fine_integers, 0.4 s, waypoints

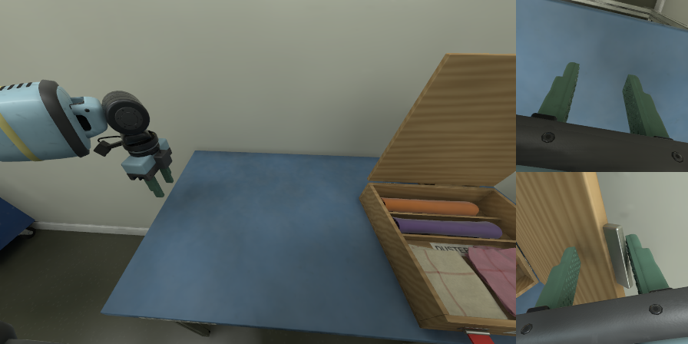R 601 -475 392, 73 -1 -69, 69 0 73, 46. L 515 297 99, -1 0 -100, 100 0 -1, 44. Base. Head 5 42. Camera 208 7 448, 74 6 -67, 9 -100 0
60065,-47547,39187,17413,17355,7431,4596,51482,29653,9905,-22169,-22174,105,4448,0,0,0,860,7319

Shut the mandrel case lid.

55568,-47549,38830,17217,17237,7718,3801,51491,29647,9896,-22167,-22173,100,4448,1,1,0,843,7316
